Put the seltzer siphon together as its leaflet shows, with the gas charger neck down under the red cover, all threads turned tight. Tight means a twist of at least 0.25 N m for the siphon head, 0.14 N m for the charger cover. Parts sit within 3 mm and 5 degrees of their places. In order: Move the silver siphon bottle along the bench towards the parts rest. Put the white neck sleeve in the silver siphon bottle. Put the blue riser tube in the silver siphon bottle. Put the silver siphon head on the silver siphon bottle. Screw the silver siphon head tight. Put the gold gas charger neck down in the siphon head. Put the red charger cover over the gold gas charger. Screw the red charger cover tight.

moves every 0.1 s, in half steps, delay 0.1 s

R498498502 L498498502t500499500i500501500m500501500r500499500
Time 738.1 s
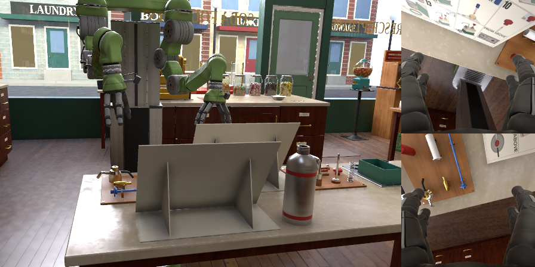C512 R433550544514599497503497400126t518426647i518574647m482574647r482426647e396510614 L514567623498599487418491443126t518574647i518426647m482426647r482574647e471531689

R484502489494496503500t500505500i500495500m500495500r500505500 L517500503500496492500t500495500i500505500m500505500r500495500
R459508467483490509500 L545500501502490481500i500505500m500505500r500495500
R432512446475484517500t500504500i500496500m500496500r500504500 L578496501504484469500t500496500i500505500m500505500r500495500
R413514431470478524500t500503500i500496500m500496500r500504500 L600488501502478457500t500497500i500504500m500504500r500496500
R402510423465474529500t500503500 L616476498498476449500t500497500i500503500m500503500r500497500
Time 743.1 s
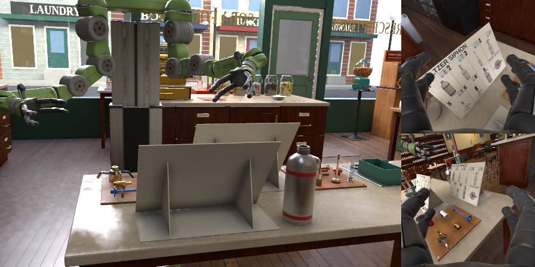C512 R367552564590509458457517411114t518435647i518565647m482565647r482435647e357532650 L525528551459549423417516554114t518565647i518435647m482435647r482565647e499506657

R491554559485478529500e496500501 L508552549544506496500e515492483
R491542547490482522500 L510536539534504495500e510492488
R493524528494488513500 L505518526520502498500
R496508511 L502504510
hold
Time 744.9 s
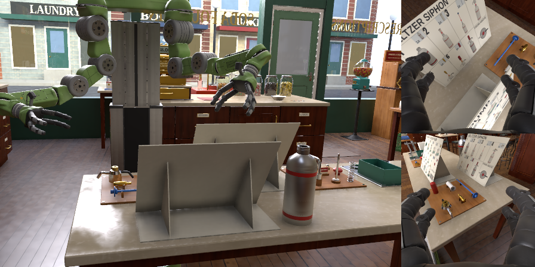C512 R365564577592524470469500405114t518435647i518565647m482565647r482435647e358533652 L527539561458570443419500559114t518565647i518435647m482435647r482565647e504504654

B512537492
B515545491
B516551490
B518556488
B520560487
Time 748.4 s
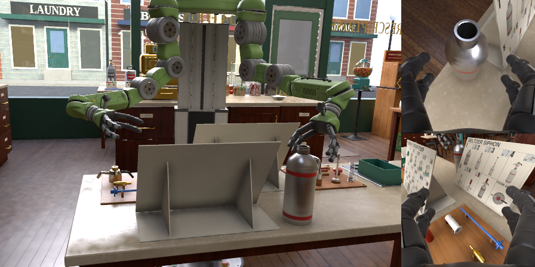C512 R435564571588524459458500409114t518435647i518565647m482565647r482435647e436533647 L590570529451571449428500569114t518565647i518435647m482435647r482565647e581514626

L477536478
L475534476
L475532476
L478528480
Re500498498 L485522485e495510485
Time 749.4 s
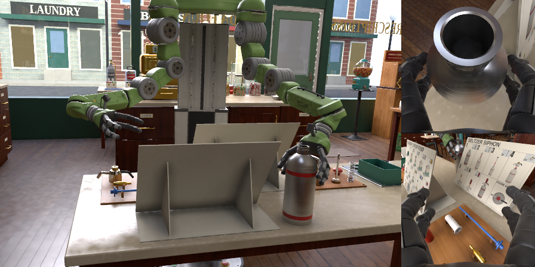C512 R435564571588524459458500409114t518435647i518565647m482565647r482435647e436533647 L581584520452571449427500569114t518565647i518435647m482435647r482565647e579518619

Lt500496500i500502500m500502500r500498500
Lt500491500i500508500m500508500r500493500
Lt500488500i500511500m500511500r500489500
Li500511500m500511500r500489500
Lt500495500i500511500m500511500r500489500
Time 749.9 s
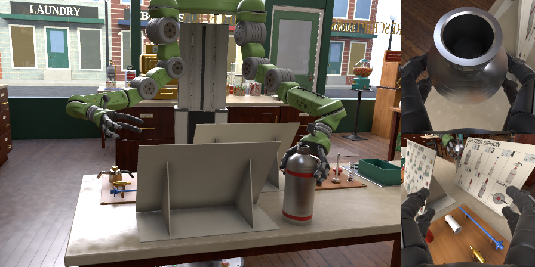C512 R435564571588524459458500409114t518435647i518565647m482565647r482435647e436533647 L581584520452571449427500569092t518553647i518446647m482446647r482555647e579518619

Lt500496500i500505500m500505500r500491500
Lt500495500i500499500m500499500r500496500
Lt500499500i500501500m500501500r500499500
Lt500498500i500514500m500514500r500488500
Lt500487500i500531497m500531497r500472497
Lt500475498i500544492m500544492r500458492
Li500542492r500457492
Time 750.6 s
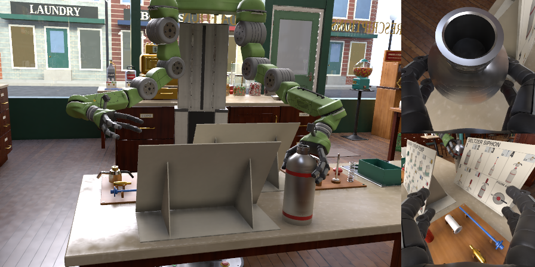C512 R435564571588524459458500409114t518435647i518565647m482565647r482435647e436533647 L581584519452571448427500569083t518550647i518451647m482450647r482550647e579518619

hold
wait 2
L499488504
L499478504
L501464506
L504458509
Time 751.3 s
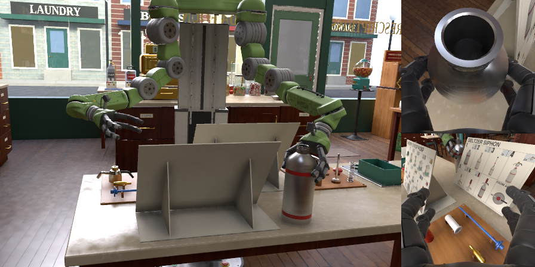C512 R435564570588524459458500409114t518435647i518565647m482565647r482435647e436533647 L581583520452571449427500569082t518549647i518451647m482450646r482549647e579518619

L505460513
L502466512
L502480508
hold
hold
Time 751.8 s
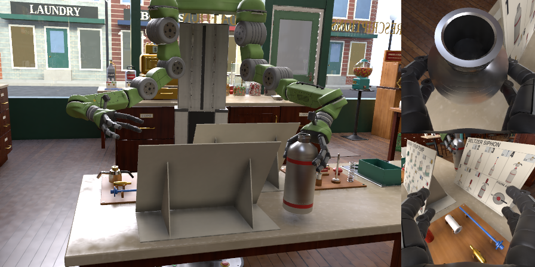C512 R435564571588524459458500409114t518435647i518565647m482565647r482435647e436533647 L582575522452571448427500568082t518549647i518451647m482450646r482549647e578516622

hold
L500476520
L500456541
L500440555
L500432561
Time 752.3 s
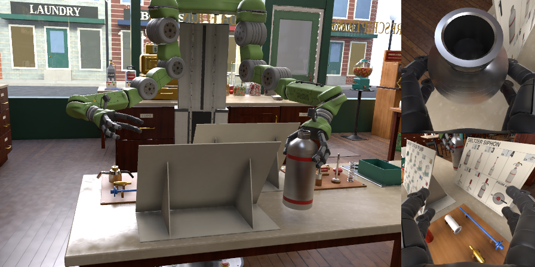C512 R435564570588524459458500409114t518435647i518565647m482565647r482435647e436533647 L582571525452571449427500569082t518549647i518451647m482450646r482549647e577516626

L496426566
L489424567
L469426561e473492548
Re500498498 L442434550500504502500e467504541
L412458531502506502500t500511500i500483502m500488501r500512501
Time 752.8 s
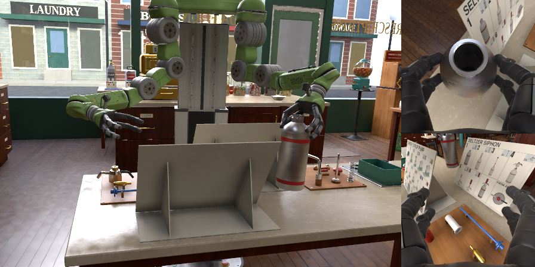C512 R435564571588524459458500409114t518435647i518565647m482565647r482435647e436533647 L580552542453571447427501568046t519535646i518473645m482468645r482532646e571514641

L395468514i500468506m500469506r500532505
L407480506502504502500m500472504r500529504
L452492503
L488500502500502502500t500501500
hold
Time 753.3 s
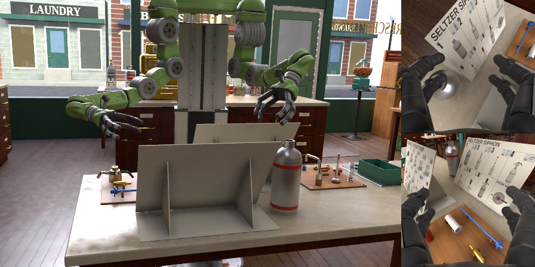C512 R435564571588524459458500409114t518435647i518565647m482565647r482435647e436532647 L558544546451571450429501570073t519545646i518456647m482456647r482544647e562515648

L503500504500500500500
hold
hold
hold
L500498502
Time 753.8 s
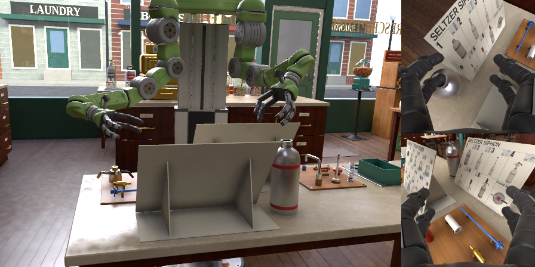C512 R435564571588524459458500409114t518435647i518565647m482565647r482435647e436532647 L558544546451571450429500570074t519546646i518455647m482455646r482545647e562515648

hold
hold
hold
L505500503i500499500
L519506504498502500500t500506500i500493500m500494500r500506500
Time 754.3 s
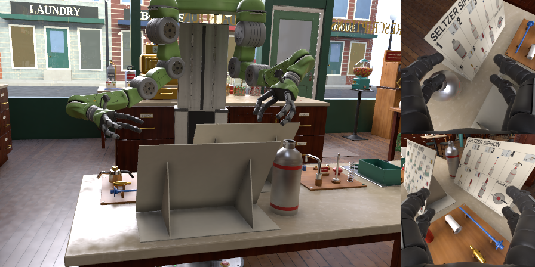C512 R435564571588524459458500409114t518435647i518565647m482565647r482435647e436532647 L558544546451571450429500570074t519546646i518455647m482455646r482545647e562515648

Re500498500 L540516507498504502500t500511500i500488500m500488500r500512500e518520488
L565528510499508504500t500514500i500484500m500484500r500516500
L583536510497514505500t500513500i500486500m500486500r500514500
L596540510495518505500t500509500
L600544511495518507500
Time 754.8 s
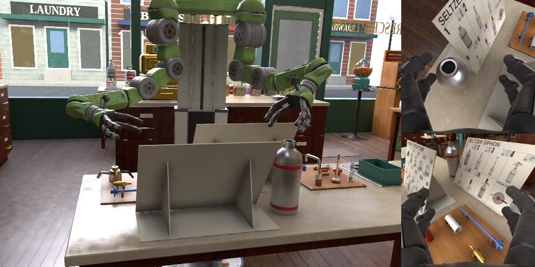C512 R435564571588524459458500409114t518435647i518565647m482565647r482435647e436532647 L576552548443568453436500577111t519564647i518436647m482436647r482564647e571518642

L592542511495516507500
L575540508494512503500
L545536503496506501500
L518530499500502500500
L497522493
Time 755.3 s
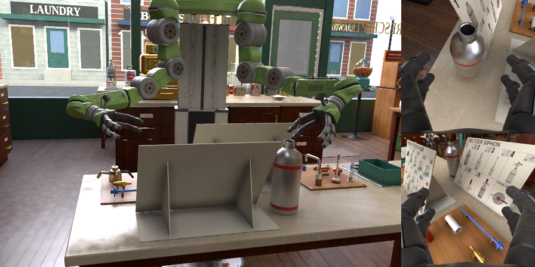C512 R435564571588524459458500409114t518435647i518565647m482565647r482435647e436532647 L593563548436564457445500583114t519565647i518435647m482435647r482565647e584517634

L486518491500500498500
L487510494
hold
hold
hold
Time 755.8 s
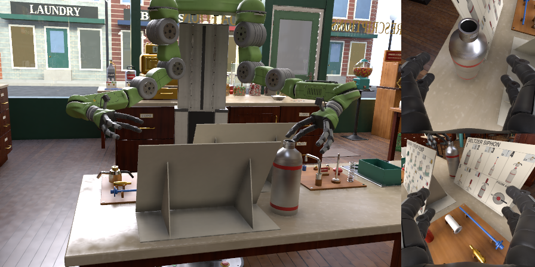C512 R435564571588524459458500409114t518435647i518565647m482565647r482435647e436532647 L591565547436564457445500583114t519565647i518435647m482435647r482565647e583518634

L500498502
L498500500
L489518494
L479536488
L470546483
L468546480
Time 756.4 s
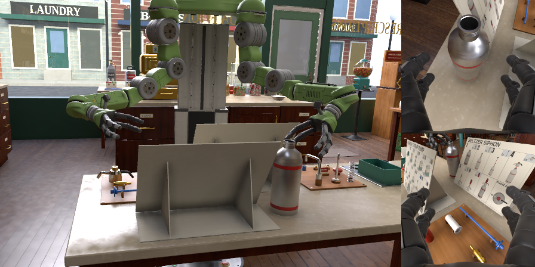C512 R435564571588524459458500409114t518435647i518565647m482565647r482435647e436532647 L589569545436564458445500583114t519565647i518435647m482435647r482565647e582520633

L468542480
L468536482
L468534482
L468532482
L472526483
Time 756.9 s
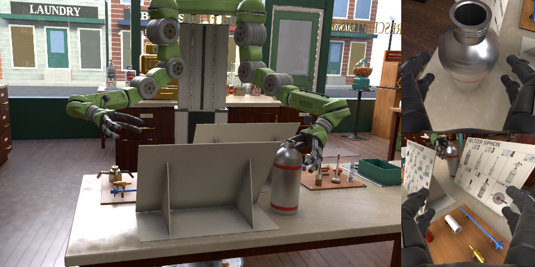C512 R435564571588524459458500409114t518435647i518565647m482565647r482435647e436532647 L579582539436564458445500583114t519565647i518435647m482435647r482565647e579524629

L477520488
L487512494
hold
hold
hold
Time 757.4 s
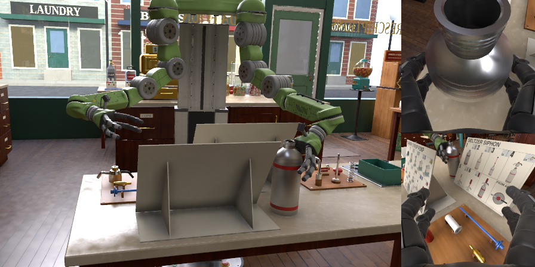C512 R435564571588524459458500409114t518435647i518565647m482565647r482435647e436532647 L575586536436564458445500583114t519565647i518435647m482435647r482565647e578525628

hold
Lt500496500i500501500m500503500r500499500
Lt500490500i500507500m500508500r500493500
Lt500488500i500511500m500512500r500489500
Lt500491500i500510500m500512500r500490500
Lt500495500i500511500m500512500r500489500
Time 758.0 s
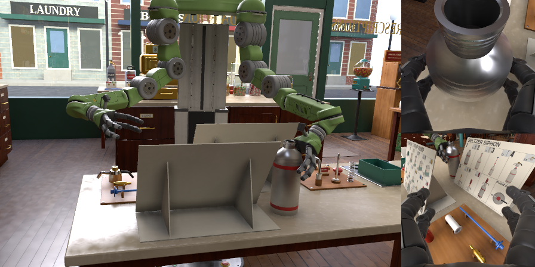C512 R435564571588524459458500409114t518435647i518565647m482565647r482435647e436532647 L575586536436564457445500583098t519556647i518442647m482443647r482558647e578525628

Lt500496500i500511500m500512500r500489500
Lt500507500i500511500m500499500r500501500
Lt500500501i500507500m500509500r500492500
Lt500487500i500523498m500525498r500475498
Lt500474499i500537494m500539493r500459494
